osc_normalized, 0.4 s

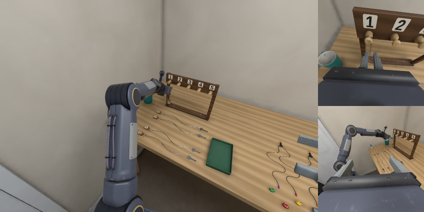R 362 -113 1202, 13 96 -26, 97 -17 -15, 110. L 726 462 981, 84 7 -53, 9 -100 0, 14. Camera 42 51 1467, 64 46 -62, 58 -81 0

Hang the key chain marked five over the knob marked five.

[0.000, 0.000, 0.000, 0.000, 0.000, 0.000, -1.00, 0.134, 0.012, -0.090, 0.000, 0.000, 0.000, 0.75]
